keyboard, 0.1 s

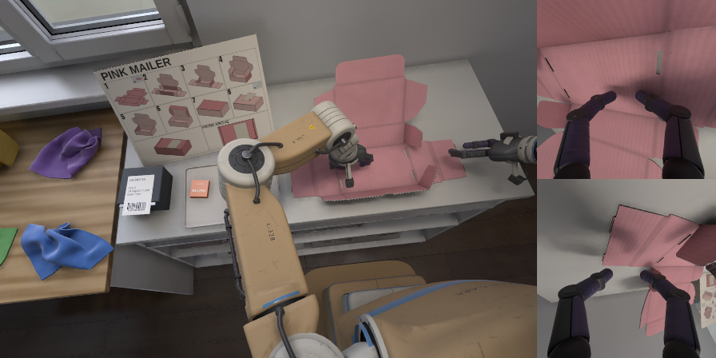R 464 742 393, -44 77 47, -87 -24 -42, 40, tips 0 -28 146, 0 28 146. L 180 775 369, 33 93 17, -94 33 -1, 27, tips 0 21 145, 0 -23 146. Base. Camera 1559, -8 91 40, 100 8 0

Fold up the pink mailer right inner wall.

R> d1 f2 w1 k1 e4 j1 L> z19
